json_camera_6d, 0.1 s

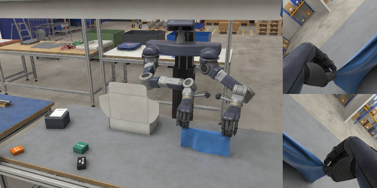R 238 170 1359, -9 99 13, -28 10 -95, 0, tips 16 38 124, 21 53 125, 3 49 126, -12 47 121, -28 91 109. L 420 198 1277, -8 99 14, 56 -7 82, 0, tips 15 -38 125, 21 -52 126, 4 -50 125, -12 -47 122, -28 -49 110. Base. Camera 793, -3 -93 -37
{"right": {"position": [0.238, 0.170, 1.359], "rotation": [0.955, 0.125, -0.268, -0.281, 0.102, -0.954], "gripper": 0.000, "thumb": [0.016, 0.038, 0.124], "index": [0.021, 0.053, 0.125], "middle": [0.003, 0.049, 0.126], "ring": [-0.012, 0.047, 0.121], "little": [-0.028, 0.091, 0.109]}, "left": {"position": [0.420, 0.198, 1.277], "rotation": [-0.822, -0.146, 0.551, 0.564, -0.069, 0.823], "gripper": 0.000, "thumb": [0.015, -0.038, 0.125], "index": [0.021, -0.052, 0.126], "middle": [0.004, -0.050, 0.125], "ring": [-0.012, -0.047, 0.122], "little": [-0.028, -0.049, 0.110]}, "base": [0.000, 0.000, 0.000]}

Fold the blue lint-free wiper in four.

{"right": {"position": [0.252, 0.185, 1.393], "rotation": [0.954, 0.135, -0.268, -0.273, 0.021, -0.962], "gripper": 0.000, "thumb": [0.016, 0.047, 0.120], "index": [0.020, 0.048, 0.123], "middle": [0.004, 0.045, 0.124], "ring": [-0.012, 0.048, 0.122], "little": [-0.027, 0.091, 0.109]}, "left": {"position": [0.432, 0.212, 1.311], "rotation": [-0.824, -0.139, 0.549, 0.552, 0.019, 0.833], "gripper": 0.000, "thumb": [0.016, -0.052, 0.120], "index": [0.021, -0.045, 0.123], "middle": [0.004, -0.045, 0.123], "ring": [-0.012, -0.047, 0.122], "little": [-0.028, -0.049, 0.110]}, "base": [0.000, 0.000, 0.000]}
